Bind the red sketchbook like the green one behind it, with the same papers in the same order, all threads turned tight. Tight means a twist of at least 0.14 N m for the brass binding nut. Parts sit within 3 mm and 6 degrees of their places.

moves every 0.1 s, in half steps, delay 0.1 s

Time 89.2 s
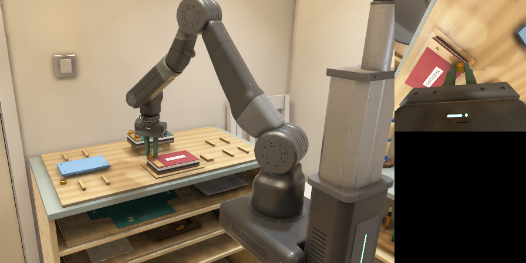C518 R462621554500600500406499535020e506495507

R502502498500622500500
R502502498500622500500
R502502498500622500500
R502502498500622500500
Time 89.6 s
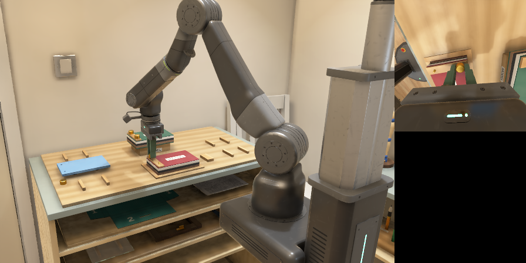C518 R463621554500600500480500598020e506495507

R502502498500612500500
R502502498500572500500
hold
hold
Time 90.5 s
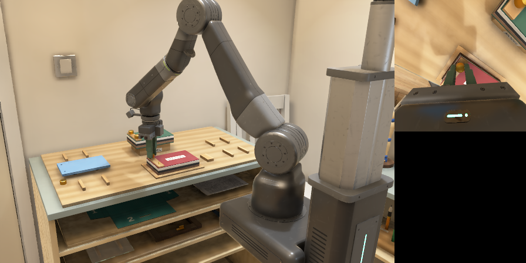C518 R463621554500600500534500594020e506495507

hold
hold
R502496498500472500500
R500494500500426500500
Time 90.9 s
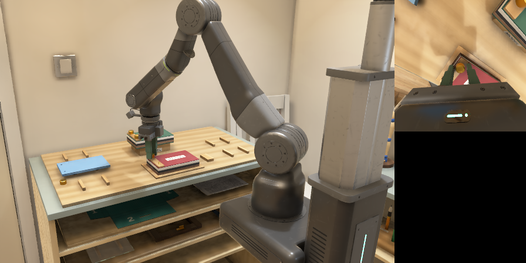C518 R463621554500600500532500595030e506495507

R500496500500392500500
R502498500500382500500
R502498500500380500500
R502498500498380500500
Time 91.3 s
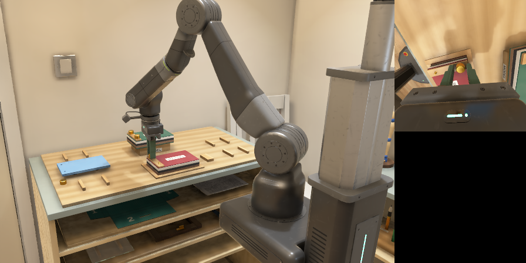C518 R462621554500600501445500584030e506495506

R502498498498380500500
R502498498500380500500
R502498500500380502500
R502498500500380500500
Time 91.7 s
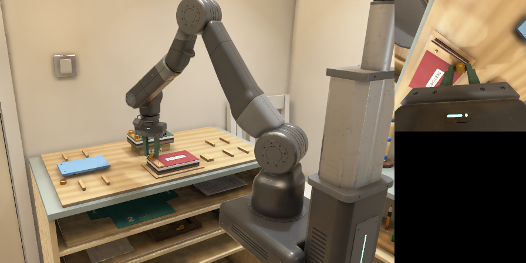C518 R462621554500600500400500509030e506495507

R502498500500380500500
R502500498500380500500
R502498498500380500500
R502498498500380500500
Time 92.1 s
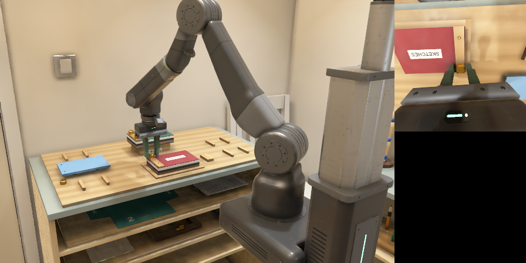C518 R462621554500600500431500428030e506495506

R502498500500380500500
R502500500500380500500
R502500498500380500500
R502498498500380500500
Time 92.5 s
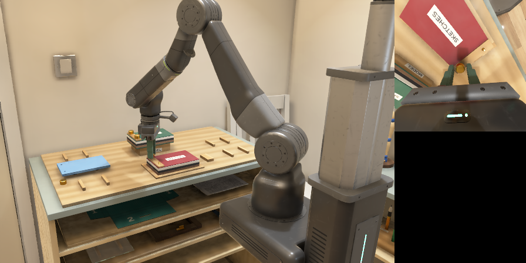C518 R462621554500600500513500401030e506495507

R502498500500382500500
R502498500500382500500
R502498498500380500500
R502498498500380500500
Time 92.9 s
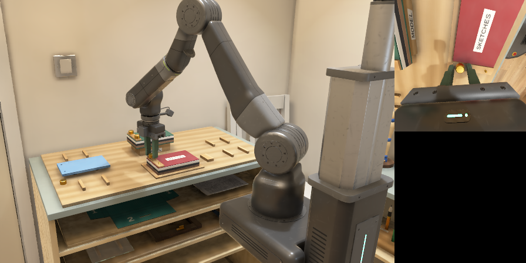C518 R462621554500600500585500448030e506495507

R502498500500380500500
R500498500500380500500
R502498500500380500500
R502500498500380502500
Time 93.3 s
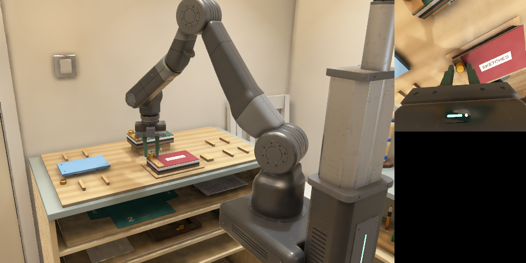C518 R462621554500600500597500523030e506495507

R502498498500406502500
R502498500500454500500
hold
hold
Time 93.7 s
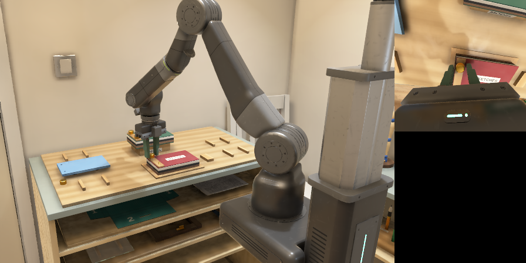C518 R462621554500600500571500570030e506495507

hold
R502498498500500500486
hold
hold
hold
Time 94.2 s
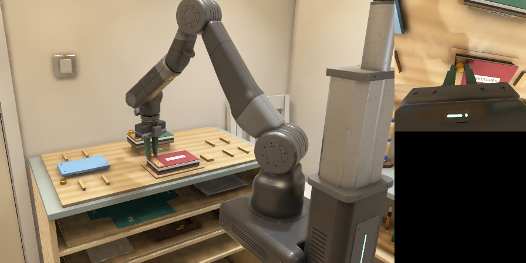C518 R462621554500600500571500570021e506495507

hold
R502498500500500502493
R502498500500528502504
R502498500500576500500
R502500498500608500500
R502500498500618500500
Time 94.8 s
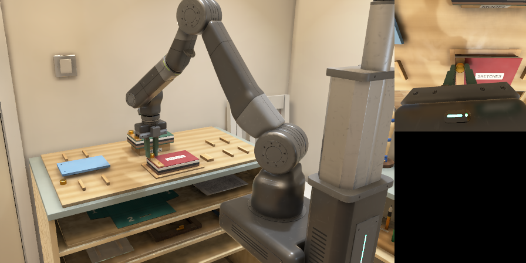C518 R462621554500600500592500540021e506495507

R502500498500620500500
R502500498500620500500
R502500498500620500500
R502500498500620500500
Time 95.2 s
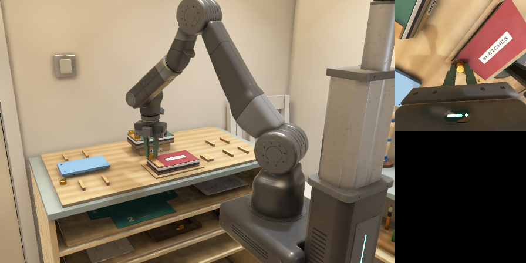C518 R462621554500600500589500454021e506495507

R502500498500620500500
R502500498500620500500
R504500498500620500500
R504500498500620500500
